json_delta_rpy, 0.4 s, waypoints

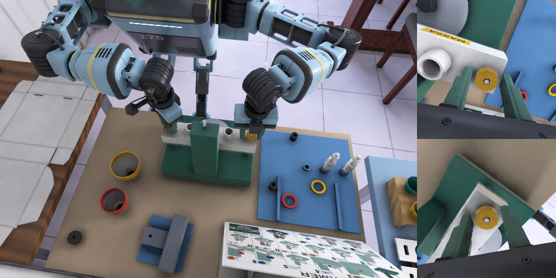R 460 87 189, 0 0 -100, -67 -75 0, 39. L 460 336 189, 0 0 -100, -9 100 0, 39. Base. Camera 887 277 871, -50 -8 -86, -14 99 -1

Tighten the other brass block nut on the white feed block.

{"right": {"position": {"x": 0.9, "y": -0.3, "z": 0.2}, "rotation": {"roll": 0.1, "pitch": -0.5, "yaw": 48.6}}, "left": {"position": {"x": 0.1, "y": 0.1, "z": 0.1}, "rotation": {"roll": 0.0, "pitch": 0.0, "yaw": 48.8}}, "base": {"forward": 0.0, "left": -0.1, "turn_left": 0.0}}
